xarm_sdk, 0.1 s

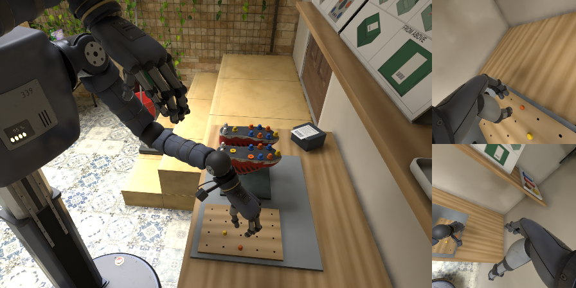R 438 55 613, 0 0 -100, 100 0 0, 96, tips 15 -12 123, 21 106 124, 4 106 125, -13 107 122, -28 104 102. L 566 219 132, -1 0 -100, -99 16 1, 25, tips 15 -27 125, 24 -67 125, 7 -67 125, -10 -40 66, -21 -39 60. Base. Camera 718 -269 843, -35 71 -61, 89 45 0
right.set_servo_cartesian([438.0, 54.5, 613.0, -180.0, 0.0, 90.0])
right.set_gripper_position(850)
right.move_thumb(14.9, -12.0, 123.1)
right.move_index(21.1, 105.6, 124.2)
right.move_middle(3.9, 106.3, 125.3)
right.move_ring(-12.6, 106.7, 121.6)
right.move_little(-28.2, 104.4, 102.2)
left.set_servo_cartesian([565.6, 218.5, 132.2, 179.7, 0.0, -99.4])
left.set_gripper_position(223)
left.move_thumb(14.8, -26.8, 124.8)
left.move_index(24.0, -67.0, 125.3)
left.move_middle(6.7, -66.9, 125.4)
left.move_ring(-9.6, -40.3, 66.4)
left.move_little(-21.1, -38.8, 59.8)
base.move(0.0, 0.0, 0.0)

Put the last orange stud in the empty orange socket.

right.set_servo_cartesian([438.1, 54.5, 612.9, -180.0, 0.0, 90.0])
left.set_servo_cartesian([565.4, 218.7, 91.7, 179.9, 0.1, -99.4])
left.set_gripper_position(225)
left.move_thumb(14.9, -26.9, 124.8)
left.move_index(24.0, -66.9, 125.3)
left.move_middle(6.6, -66.9, 125.4)
left.move_ring(-9.6, -40.2, 65.9)
left.move_little(-20.9, -38.7, 59.8)
base.move(-0.1, 0.1, 0.0)
